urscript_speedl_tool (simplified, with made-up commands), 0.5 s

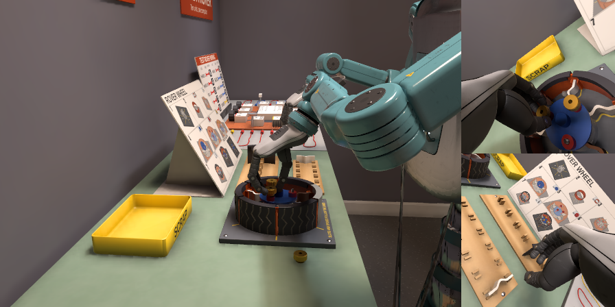R 206 278 1246, 0 100 0, -98 0 -21, 24, tips 15 27 124, 24 66 125, 6 66 125. L 79 306 807, -1 100 1, 98 0 19, 18, tips 15 -30 124, 24 -63 125, 6 -63 125. Base. Camera 387, -1 27 96, 100 2 0

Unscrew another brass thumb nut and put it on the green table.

right: speedl(in_tool([0.000, 0.000, 0.000, 0.00, 0.00, 0.00]), a=5)
right: rq_move(191)
right: set_thumb([0.000, 0.000, 0.000])
right: set_index([0.000, 0.000, 0.000])
right: set_middle([0.000, 0.000, 0.000])
left: speedl(in_tool([0.001, 0.000, 0.001, -0.01, -0.01, 1.23]), a=5)
left: rq_move(186)
left: set_thumb([-0.002, 0.011, 0.001])
left: set_index([0.000, -0.008, -0.002])
left: set_middle([0.000, -0.012, 0.000])
set_base([0.000, 0.000, 0.000])
